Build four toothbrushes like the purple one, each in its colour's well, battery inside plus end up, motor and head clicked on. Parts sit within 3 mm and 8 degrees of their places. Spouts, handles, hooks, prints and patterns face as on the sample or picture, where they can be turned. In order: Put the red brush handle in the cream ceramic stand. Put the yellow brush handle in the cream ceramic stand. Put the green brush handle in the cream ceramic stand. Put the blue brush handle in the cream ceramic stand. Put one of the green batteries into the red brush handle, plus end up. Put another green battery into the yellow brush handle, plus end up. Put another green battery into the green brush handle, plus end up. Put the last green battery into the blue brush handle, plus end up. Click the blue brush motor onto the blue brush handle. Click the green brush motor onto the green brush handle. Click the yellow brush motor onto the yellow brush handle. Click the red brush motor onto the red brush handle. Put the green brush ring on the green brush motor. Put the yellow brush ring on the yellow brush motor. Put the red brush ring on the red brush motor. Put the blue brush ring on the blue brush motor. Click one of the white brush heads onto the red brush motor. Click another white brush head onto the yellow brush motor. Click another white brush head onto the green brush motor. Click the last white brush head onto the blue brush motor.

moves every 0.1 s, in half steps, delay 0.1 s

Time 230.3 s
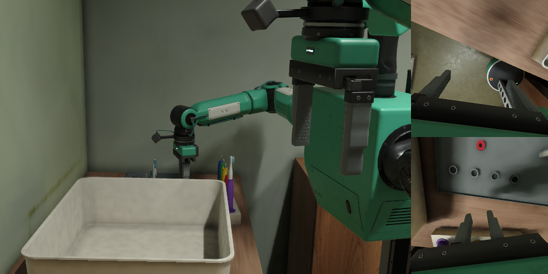C513 R480628637500600500467500594029e559562684 L533534385499600500477500597110e615521373

R396534486499480502500e396498467
R400532488501482503500e403496464
R417526489501486503500e421496468
R440520491501488503500
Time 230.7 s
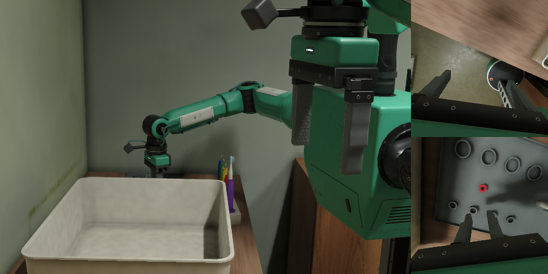C513 R461635634501600499456501590029e537561678 L533533385499600500476500597110e616521373

R467508496
hold
R502498501500500500500
hold
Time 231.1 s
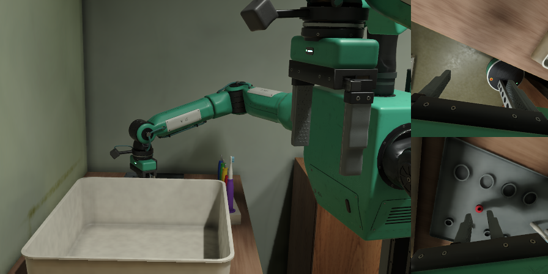C513 R449638633500600500450500587029e530561674 L533534385500600500476500597110e616521373

hold
R502522501
R502542501
R503548499
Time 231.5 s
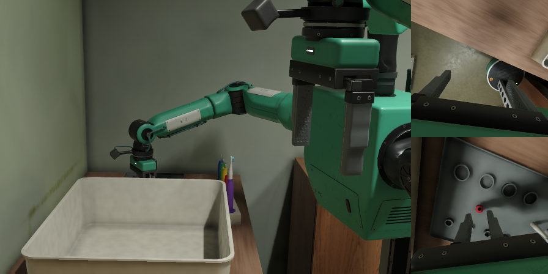C513 R449639633500600500450500587029e529562674 L533534385500600500476500597110e616521373

R503540499
R502522501
R502506501
hold
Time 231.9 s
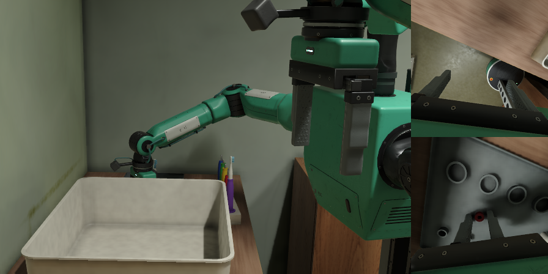C513 R450648633500600500450500587029e528563673 L533534385500600500476500597110e616521373

hold
R502500501500500500484
hold
hold
